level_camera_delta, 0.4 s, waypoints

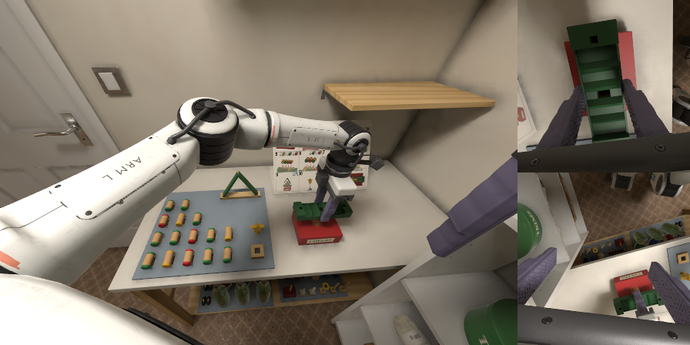R 271 185 71, 0 100 0, -94 0 35, 128. L 201 450 338, 0 100 0, 7 0 -100, 52. Base. Head 20 41. Camera 569, 0 66 76, 100 0 0

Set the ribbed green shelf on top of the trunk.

R500500500 L499510499500500500488 B500500500
